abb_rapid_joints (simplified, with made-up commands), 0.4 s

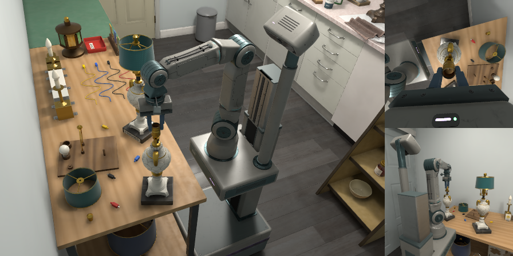R joints 36 -5 45 98 4 86 -71, 415 83 390, 0 0 -100, 98 -18 0, 31. Torso joints 450. Base. Camera 708 940 1204, -34 -66 -67, -91 41 5
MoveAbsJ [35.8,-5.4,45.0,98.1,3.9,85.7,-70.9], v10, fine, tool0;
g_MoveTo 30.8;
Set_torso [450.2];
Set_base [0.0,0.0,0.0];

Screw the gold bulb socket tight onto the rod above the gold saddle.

MoveAbsJ [40.0,-5.8,48.9,98.1,4.4,85.6,-15.8], v50, fine, tool0;
g_MoveTo 24.9;
Set_base [-0.1,0.0,0.0];
